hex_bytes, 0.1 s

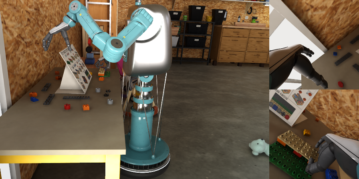R -262 466 1982, 0 100 -9, -100 -1 -6, 27, tips 16 18 107, 16 78 108, 6 43 69. L -382 182 1186, 0 100 0, 99 0 17, 96, tips 15 12 123, 21 -106 124, 4 -106 125. Base. Camera 1223, 1 31 95, 100 -5 0

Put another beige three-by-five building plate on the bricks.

7E88007F680B7BF801D3D80381A80280780F800800800800800800800800800800000800800800800800800800800800800800800
